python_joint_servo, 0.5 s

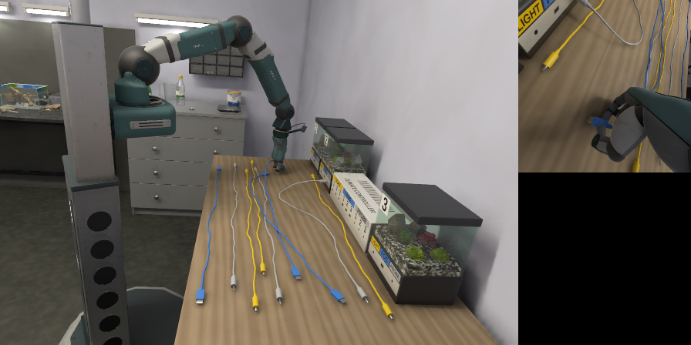R joints -1 63 82 41 138, 620 20 15, 35 41 -84, -64 -55 -53, 5, tips 19 33 107, 19 59 108, 6 46 62. Torso joints 721. Base. Camera -203 -1050 491, 52 77 -35, 84 -53 8
arm.servo_j([-0.015, 1.104, 1.438, 0.708, 2.400])
arm.gripper.move(0.005)
arm.move_thumb(0.019, 0.033, 0.107)
arm.move_index(0.019, 0.059, 0.108)
arm.move_middle(0.006, 0.046, 0.062)
torso.move(0.721)
base.move(0.000, 0.000, 0.000)

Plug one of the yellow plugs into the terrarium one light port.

arm.servo_j([-0.015, 1.099, 1.441, 0.710, 2.400])
arm.gripper.move(0.018)
arm.move_thumb(0.018, 0.021, 0.106)
arm.move_index(0.017, 0.072, 0.107)
arm.move_middle(0.006, 0.045, 0.064)
